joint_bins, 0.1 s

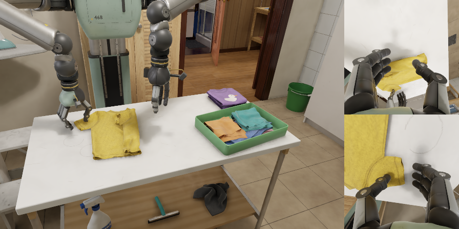R joints 100 41 -124 115 -62 -4 -126, 446 -213 830, -1 0 -100, 30 -95 -1, 48, tips 0 -34 145, 23 32 147, 0 32 147, -23 32 147. L joints 102 18 -109 82 -71 11 -54, 603 77 940, 6 -6 -100, 87 -48 8, 48, tips 0 34 145, 23 -32 147, 0 -33 147, -23 -32 147. Torso joints 733. Base. Camera 1362 -164 1374, -80 32 -51, 35 94 3

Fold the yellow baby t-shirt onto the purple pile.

127 128 128 127 129 127 128 97 128 128 128 128 128 128 128 128 128 128 128 128 128 128 128 128 128 128 128 99 128 128 128 128 128 128 128 128 128 128 128 128 128 128 128 128
